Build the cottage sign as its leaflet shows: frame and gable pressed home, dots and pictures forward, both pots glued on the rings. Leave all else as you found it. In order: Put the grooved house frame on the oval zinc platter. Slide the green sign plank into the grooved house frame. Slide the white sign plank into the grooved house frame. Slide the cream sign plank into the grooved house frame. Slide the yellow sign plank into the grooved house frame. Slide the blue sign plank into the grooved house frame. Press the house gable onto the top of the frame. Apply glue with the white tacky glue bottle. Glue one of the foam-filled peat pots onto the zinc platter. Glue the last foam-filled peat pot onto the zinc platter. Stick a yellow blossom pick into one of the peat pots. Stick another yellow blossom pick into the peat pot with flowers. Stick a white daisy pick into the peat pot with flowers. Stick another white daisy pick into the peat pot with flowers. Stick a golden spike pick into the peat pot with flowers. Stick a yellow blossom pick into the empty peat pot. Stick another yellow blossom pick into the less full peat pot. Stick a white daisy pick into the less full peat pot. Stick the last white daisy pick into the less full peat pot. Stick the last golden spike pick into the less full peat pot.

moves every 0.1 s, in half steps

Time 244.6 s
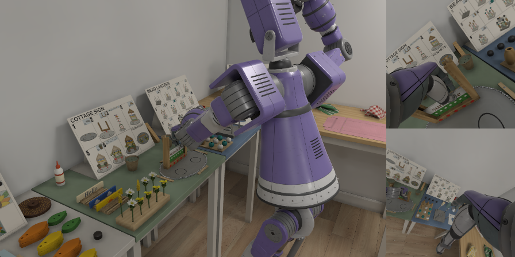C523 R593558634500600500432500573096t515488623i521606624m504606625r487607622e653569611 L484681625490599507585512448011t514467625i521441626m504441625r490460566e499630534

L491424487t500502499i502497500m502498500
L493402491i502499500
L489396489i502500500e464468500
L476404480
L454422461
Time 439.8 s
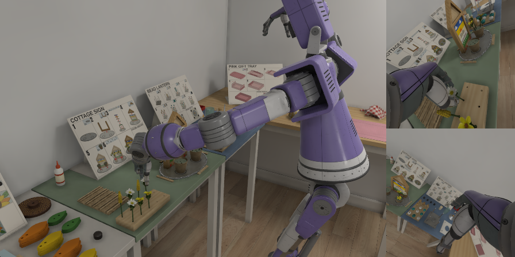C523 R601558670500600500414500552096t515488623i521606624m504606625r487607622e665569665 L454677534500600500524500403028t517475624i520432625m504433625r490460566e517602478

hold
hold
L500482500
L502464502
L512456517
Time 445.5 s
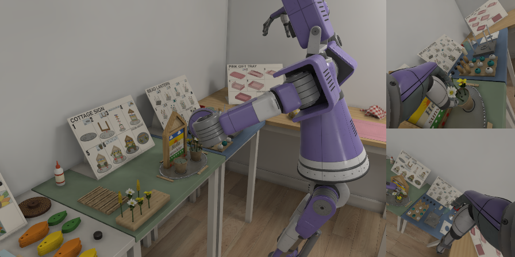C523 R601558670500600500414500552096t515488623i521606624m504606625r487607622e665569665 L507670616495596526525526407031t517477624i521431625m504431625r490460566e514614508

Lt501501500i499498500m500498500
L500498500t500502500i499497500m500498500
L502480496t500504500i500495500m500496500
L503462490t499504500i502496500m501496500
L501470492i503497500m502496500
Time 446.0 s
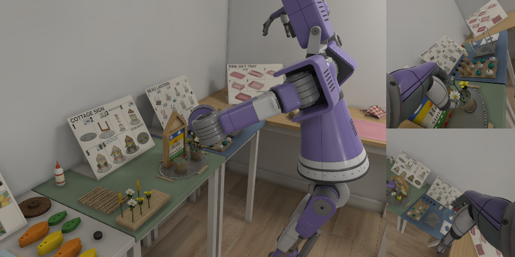C523 R601557670500600500414500552096t515488623i521606624m504606625r487607622e665569665 L507665615494596526525527407040t517481624i521425625m505426625r490460566e514612506

L500490496t498502500
Li502499500
hold
L498498496t500497500i501503500m500502500
L486492477500498500500t500495500i500505500m500508500
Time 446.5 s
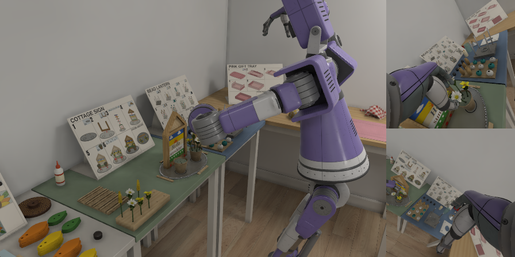C523 R601558670500600500414500552096t515488623i521606624m504606625r487607622e665569665 L507665614495596526525526407040t515480624i524426625m506426625r490460566e513611505

L469484453i500505500m500509500
L454476430500496500500t500496500i500505500m500505500
L445474417500492498500t500497500i500505500m500503500e499452430
L440476410497488494500t500497500i500504500
L438476408497482494500t500496500
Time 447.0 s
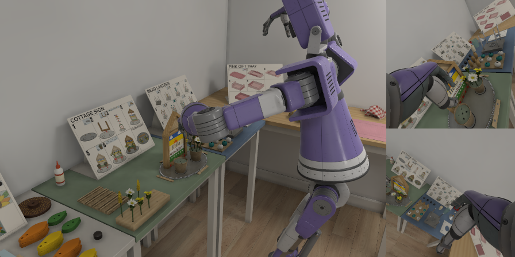C523 R601557670500600500414500552096t515488623i521606624m504606625r487607622e665569665 L493658593494597525533525409026t515475624i524434625m506434625r490460566e513601489

L440482410495476492500t500493499i500504499m500504499r500500499
L438484408493470491500t500499500i500501500m501500500
L438488408493464491500t500496499i500503499m500502499
L440492410493460491500t500502501i500498501m500498501
L440496412493454489500r500500501
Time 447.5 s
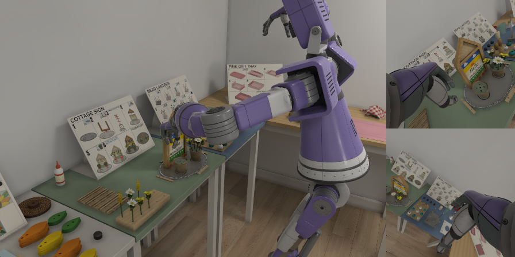C523 R601558670500600500414500552096t515488623i521606624m504606625r487607622e665569665 L477655568496598518562517423021t515471624i524435625m506435625r490460566e519595473

L438498408491448489500e515482468
L438500406489446491500
L438500408489446491500
L438502408489446491500
L438506412489446493500
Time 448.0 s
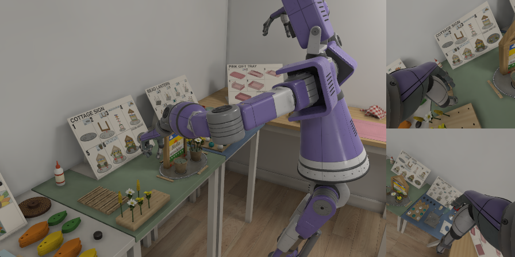C523 R601557670500600500414500552096t515488623i521606624m504606625r487607622e665569665 L460655542499600508593504462024t515473625i524434626m506434626r490460566e522592466

L438516410487446495500
L443528415488450497500
L457544436492460499500
L472550461494474499500e492512517
L486536479496488500500e493506513
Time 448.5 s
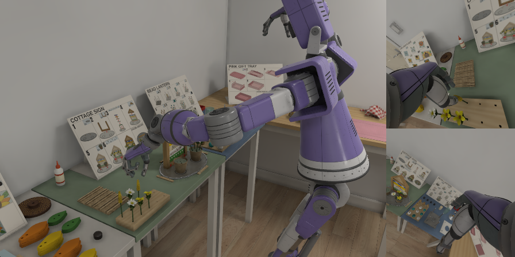C523 R601557670500600500414500552096t515488623i521606624m504606625r487607622e665569665 L448665524501600500600499498024t515473625i524434626m506434626r490460566e521595469

hold
hold
hold
hold
L504514502500500502500
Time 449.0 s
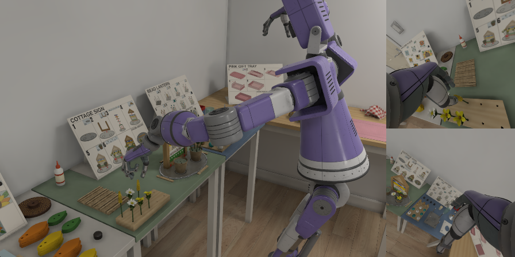C523 R601558670500600500414500552096t515488623i521606624m504606625r487607622e665569665 L448666524500600500600500498024t515473625i524434626m506434626r490460566e521595469

L506528499502500504500
L504534500
L502536498
L500536500
L500532500
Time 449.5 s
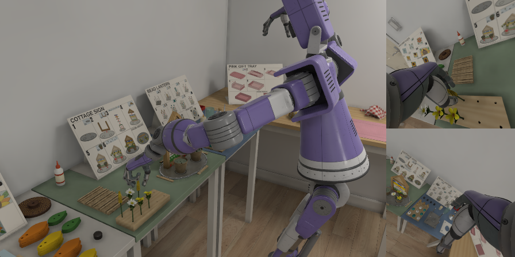C523 R601558670500600500414500552096t515488623i521606624m504606625r487607622e665569665 L449675524499600501600501498024t515473625i524434626m506434626r490460566e521598470

L500518500
hold
hold
hold
Lt501488500i498507500m498508501
hold
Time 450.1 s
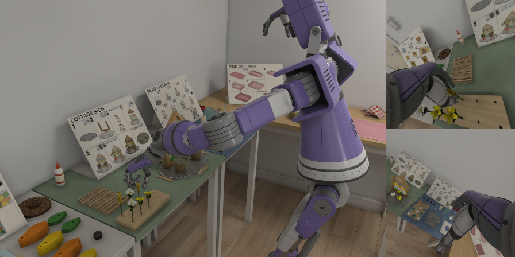C523 R601558670500600500414500552096t515488623i521606624m504606625r487607622e665569665 L449677524499600501600501498020t516470625i523435626m506436626r490460566e521599471

Li498507500m498509500
Li499507499m499506498
Lt499497499m500507497
Lt499496498i500506499m501509496
Lt499494497i499507498m501510496
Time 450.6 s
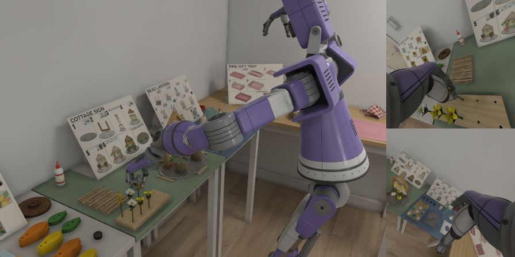C523 R601558670500600500414500552096t515488623i521606624m504606625r487607622e665569665 L449677524499600501600502498004t516464625i521444626m504445625r490460566e521599471

Lt498491496i499509498m501510496
Lt498487495i499508497
Lt498483495m501507497
hold
hold
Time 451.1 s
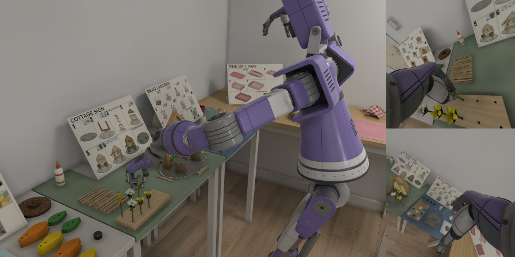C523 R601558670500600500414500552096t515488623i521606624m504606625r487607622e665569665 L449677524498600501600502498003t516464625i521446626m504446626r490460566e521599471

L502482500
L502464504
L510456517
L520462534500498500500
L530464557500494500500
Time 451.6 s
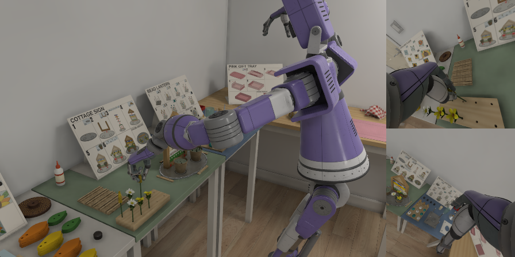C523 R601557670500600500414500552096t515488623i521606624m504606625r487607622e665569665 L451669528498600501600502499003t516463625i521445626m505446626r490460566e521597470

L543464580500494498500e481496530
L548464590500494498500e476498541
L548466590500492498500e475502549
L548474590500492498500
L548478592500492498500
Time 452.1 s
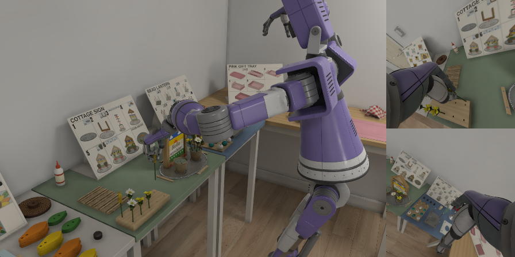C523 R601557670500600500414500552096t515488623i521606624m504606625r487607622e665569665 L464659551499600501600501506003t516463625i521445626m505446626r490460566e515597481

L550486591500494498500
L550490593500494500500e480512579
L552494595500492500500e483510588
L550496591500492498500
L552500593500492498500
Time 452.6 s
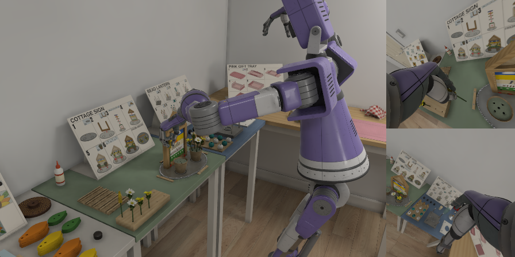C523 R601557670500600500414500552096t515488623i521606624m504606625r487607622e665569665 L477657576500600501599500513003t516463625i521445626m505446626r490460566e510601503

L550504591498494498500
L550504595500494500500e508512600
L550506593500492500500e514508599
L550508591500492500500e523510600
L552510593500494500500e531510601
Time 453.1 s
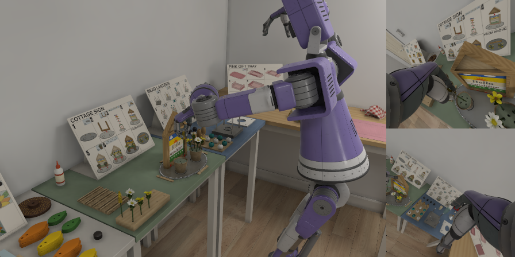C523 R601558670500600500414500552096t515488623i521606624m504606625r487607622e665569665 L491658601501600501598499520003t516463625i521445626m505446626r490460566e513605530

L550508591500494500500e538506599
L550508589500494500500e546504596
L542508574502494500500e544504578
L532508559502496500500e538502560
L517504532
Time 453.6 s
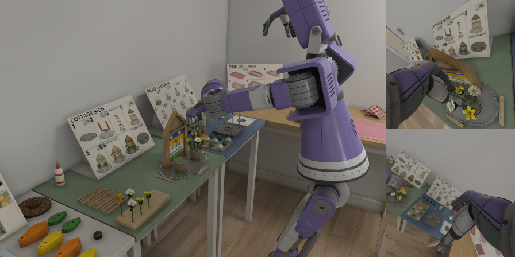C523 R601558671500600500414500552096t515488623i521606624m504606625r487607622e665569665 L503660623501600501597499525003t516463625i521445626m505446626r490460566e524606553

hold
hold
hold
hold
hold
L500502500
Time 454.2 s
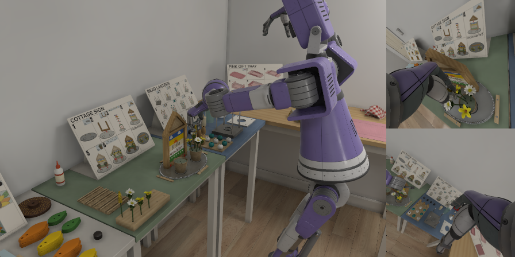C523 R601558670500600500414500552096t515488623i521606624m504606625r487607622e665569665 L503661624501600501597499525003t516463625i521445626m505446626r490460566e525606554

L500506498500498500500
L502508498
L502508498
L502510498
L500512500
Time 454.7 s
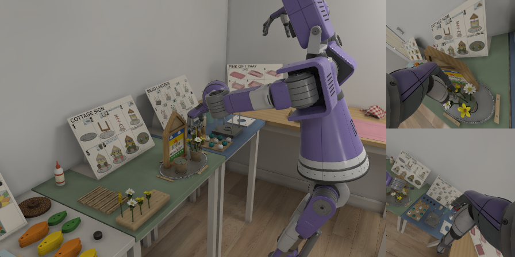C523 R601558670500600500414500552096t515488623i521606624m504606625r487607622e665569665 L504663624501600501597499526003t516463625i521445626m505446626r490460566e526607554

L500510500500500498500
L500508500
L500508500
L500508500
L500510500
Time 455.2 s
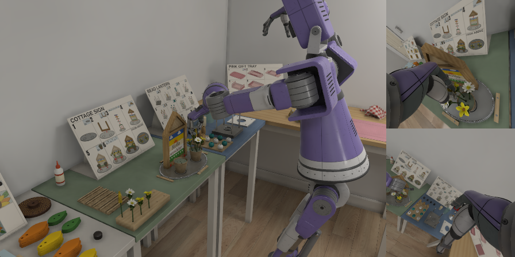C523 R601558670500600500414500552096t515488623i521606624m504606625r487607622e665569665 L504665624502600501597498526003t516463625i521445626m505446626r490460566e526608554

L500510500
L500510500
L500510500
L500510500
L500510500
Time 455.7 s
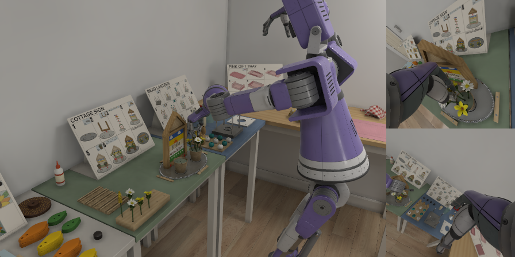C523 R601558670500600500414500552096t515488623i521606624m504606625r487607622e665569665 L504668624502600501597498526003t516463625i521445626m505446626r490460566e527609555

L500510500
L500510502
L502508502
hold
L500500500
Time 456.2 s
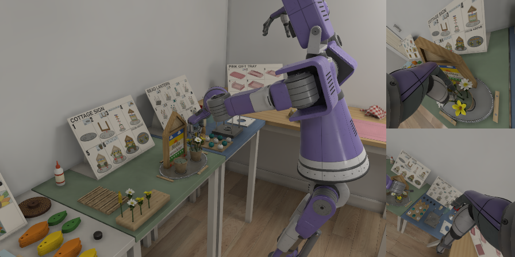C523 R601558670500600500414500552096t515488623i521606624m504606625r487607622e665569665 L504670624502600501597498526003t516463625i521445626m505446626r490460566e528610555

hold
hold
Lt498498500i500500499m500500499
Lt500501500i500501500m500501500
Li500499500m500499500
Lt500501499i500499500m500499500
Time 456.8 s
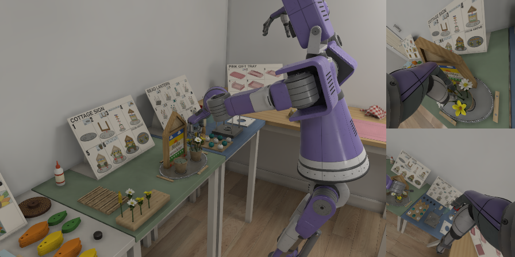C523 R601558670500600500414500552096t515488623i521606624m504606625r487607622e665569665 L504670624502600501597498526006t516466625i521444626m505444626r490460566e528610555

Lt500501500i499498500m500498500
L500496500t500502500i499497500m500497500
L500478498t500507499i500491499m500491499
L500456498i502491499m501491499
L500444500i503494500
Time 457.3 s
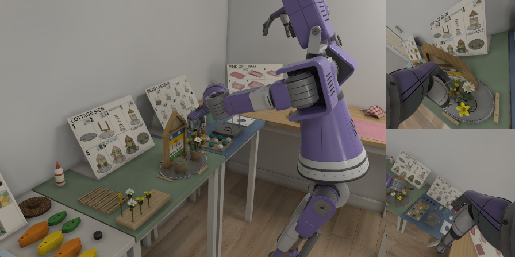C523 R601557670500600500414500552096t515488623i521606624m504606625r487607622e665569665 L504663624502600501597498526022t516472624i522435625m505435625r490460566e526609554

L498448500t499501500m501498500e486472499
L500470500m501500500e490480499
hold
hold
L500500500
L498498496500502500500t500503500i500498500m500497500
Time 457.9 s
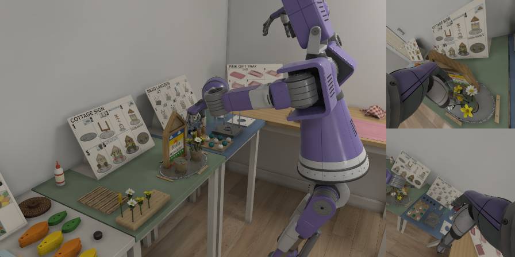C523 R601557670500600500414500552096t515488623i521606624m504606625r487607622e665569665 L504658624502600501597498526023t515472624i523434625m506434625r490460566e524605554

L489488475500508500500t500508500i500492500m500492500
L479480450500514500500t500509500i500491500m500491500
L466484423500518500500t500507500m500493500
L460490408500520500500e453492392
L457496400500520500500e457490382
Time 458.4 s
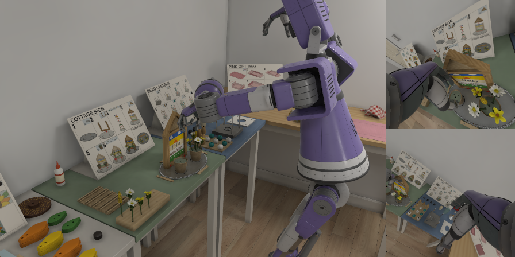C523 R601557670500600500414500552096t515488623i521606624m504606625r487607622e665569665 L496654605501600501599499511043t515482624i523425626m506424625r490460566e514604535

L460498402500520500500e470488385
L460502402498520500500e480490383
L458498404500520500500e490486384
L457500400500520498500e498484382
L460500402500518500500e508482389
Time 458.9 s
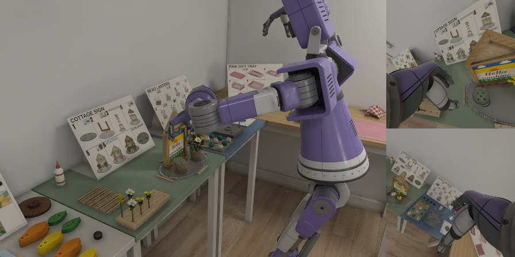C523 R601558670500600500414500552096t515488623i521606624m504606625r487607622e665569665 L485654579501600501600499492043t515482624i523425626m506424625r490460566e510600503

L457504400500518500500e519482389
L458508402500520500500e525480395
L460516402500520500500e532482402
L460522404500520500500e537484412
L460524406500520500500e538482422
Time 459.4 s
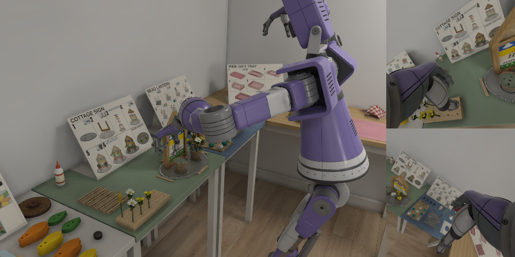C523 R601557670500600500414500552096t515488623i521606624m504606625r487607622e665569665 L473658552501600501596500473043t515482624i523425626m506424625r490460566e518595475

L462532407500520500500
L462538409500520500500
L461542412500520502500
L463550411500520500500
L465552415500520500500
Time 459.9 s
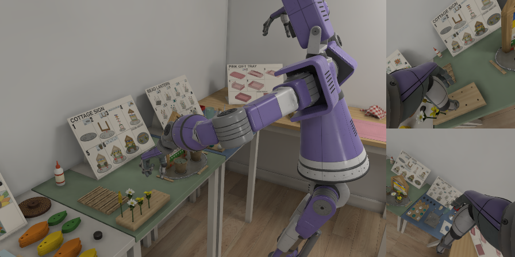C523 R601557670500600500414500552096t515488623i521606624m504606625r487607622e665569665 L463670527501600500589499455043t515482624i523425626m506424625r490460566e526592461

L468546429500516502500
L476536446500512502500
L487518471
hold
hold
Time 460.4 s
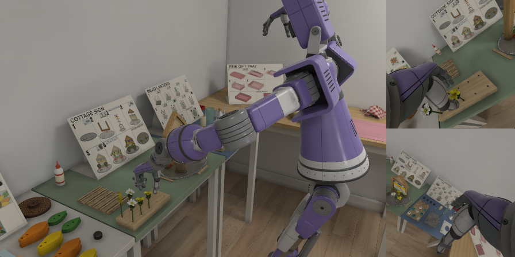C523 R601558670500600500414500552096t515488623i521606624m504606625r487607622e665569665 L459676518500600500586500448043t515482624i523425625m506424625r490460566e528593459

hold
hold
L500520502498502500500
L500536502
L500528502498500498500
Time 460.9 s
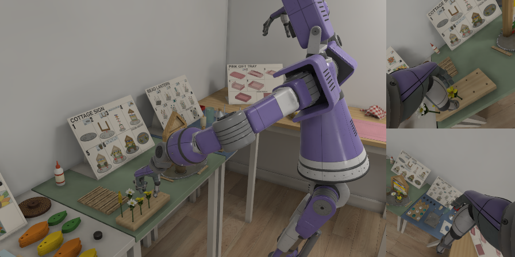C523 R601558670500600500414500552096t515488623i521606624m504606625r487607622e665569665 L459681518500600499585500448043t515482624i523425626m506424625r490460566e527595461

hold
hold
hold
Lt501492500i498508500m498509500
hold
Li498506500
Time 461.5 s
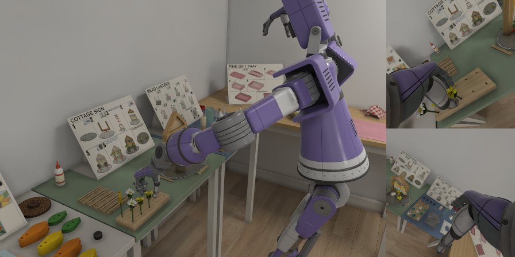C523 R601558670500600500414500552096t515488623i521606624m504606625r487607622e665569665 L459681518501600499585499448032t515477625i522431626m505430626r490460566e527595461

Lt501496500m499503500
Lt501493499i499503499m499504499
Lt501490499i499505499m499506498
Lt501488498i499506499m500506498
Lt501487497m501507497
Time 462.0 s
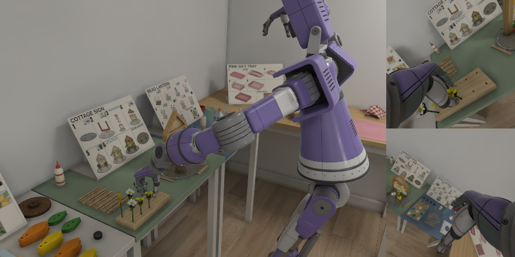C523 R601558670500600500414500552096t515488623i521606624m504606625r487607622e665569665 L459681518501600499585499448029t517476625i520432626m503432626r490460566e527595461

Lt500486496i500507498m502507497
hold
hold
hold
L500482500
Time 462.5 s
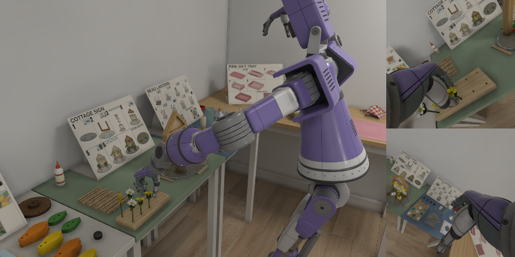C523 R601558670500600500414500552096t515488623i521606624m504606625r487607622e665569665 L459681518501600499585499448028t517475625i521432625m504432625r490460566e527595461

L500464504
L504458518500498500500
L508458535502494496500
L514454559501488494500e486490516
L518456579501482492500e475492529
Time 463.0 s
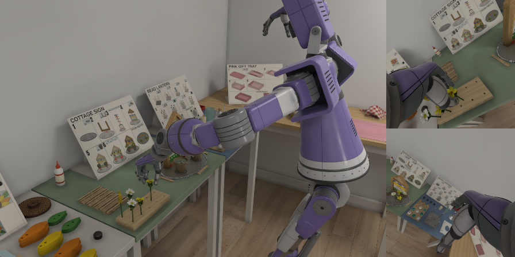C523 R601557670500600500414500552096t515488623i521606624m504606625r487607622e665569665 L461670525503600500588497452028t517475625i521432625m504432625r490460566e526592461

L520460592501480492500e468502542
L522472594501482490500
L522478596501482490500
L524486598501482490500
L524492598501482492500
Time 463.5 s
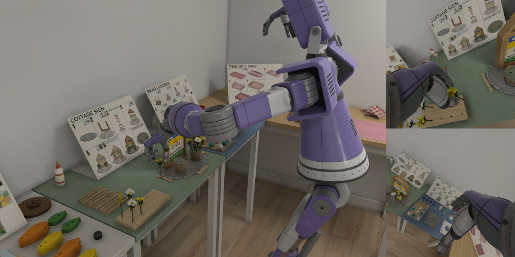C523 R601557670500600500414500552096t515488623i521606624m504606625r487607622e665569665 L467662551512599502594489469028t517475625i521432625m504432625r490460566e517595475

L523494600501482492500
L522498598499482490500e471510589
L522500596499482490500e476506593
L524504598499482490500e482510596
L524510596499482490500
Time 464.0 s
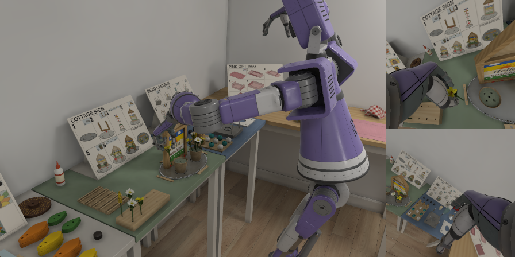C523 R601558670500600500414500552096t515488623i521606624m504606625r487607622e665569665 L474662578521598505597480486028t517475625i521432625m504432625r490460566e510598500

L518514581499482492500
L514520561499484492500
L509516531
L503506510
hold
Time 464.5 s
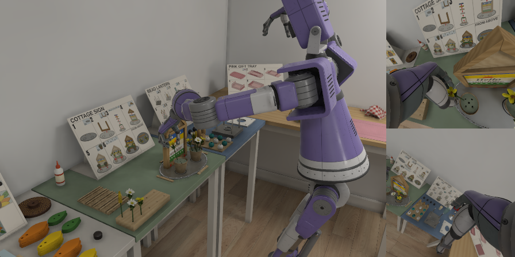C523 R601558670500600500414500552096t515488623i521606624m504606625r487607622e665569665 L477665592525596506597475497028t517475625i521432625m504432625r490460566e510601515

L500500500500500500500
hold
hold
hold
L498504502
L496508504500498500500
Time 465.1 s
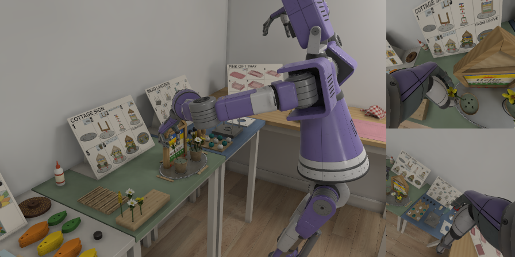C523 R601557670500600500414500552096t515488623i521606624m504606625r487607622e665569665 L477666592525596507597475497028t517475625i521432625m504432625r490460566e510602516

L497508506
L497508506500498500500
L498510502
L502510502
L502508502
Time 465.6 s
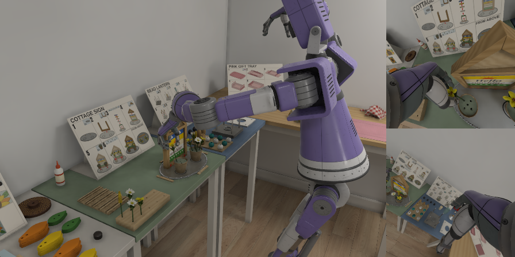C523 R601558670500600500414500552096t515488623i521606624m504606625r487607622e665569665 L477668593526596507597475498028t517475625i521432625m504432625r490460566e511603517

L502508500
L502508500
L502510500
L502510502
L502510502
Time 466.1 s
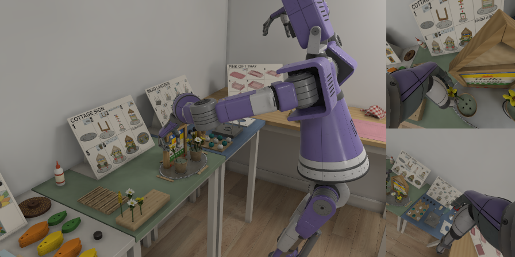C523 R601558670500600500414500552096t515488623i521606624m504606625r487607622e665569665 L477671593526596507597475498028t517475625i521432625m504432625r490460566e511604518

L502508500
L502510500
L502510500
L502510500
L502510500
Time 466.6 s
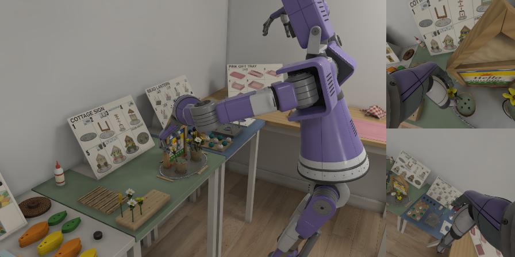C523 R601558670500600500414500552096t515488623i521606624m504606625r487607622e665569665 L478673594525596507597475498028t517475625i521432625m504432625r490460566e511605518

L504510502
hold
hold
hold
Lt499499500i500501500m500501500
Lt501500500i500501500m500501500
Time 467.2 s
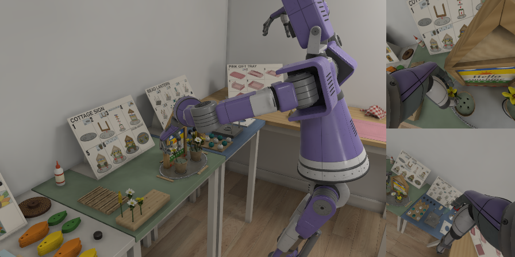C523 R601558670500600500414500552096t515488623i521606624m504606625r487607622e665569665 L478675594525596507597475498029t517476625i521432625m504432625r490460566e512606518

Lt500501500i500499500m500499500
Lt500501500i500498500m500498500
Lt500501500i500497500m500497500
L498498498t500502500i500497500m500497500
L493480493500502502500t499505500i501495500m501495500
